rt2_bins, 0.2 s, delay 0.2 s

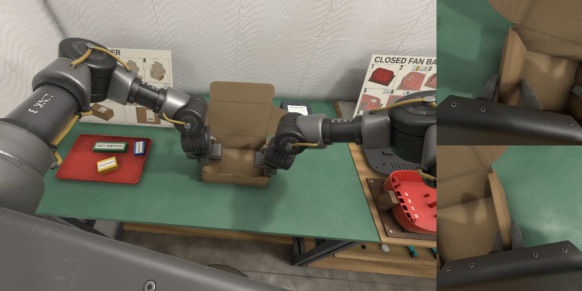R 548 -54 26, 38 6 -92, 16 -99 1, 9. L 513 147 44, 32 -6 -95, 13 -99 10, 45. Base. Head 14 54. Camera 120 17 694, 57 14 -81, 24 -97 0

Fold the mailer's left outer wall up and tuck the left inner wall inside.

0 128 128 128 128 128 128 240 130 132 125 136 128 130 207 128 128 128 128 128
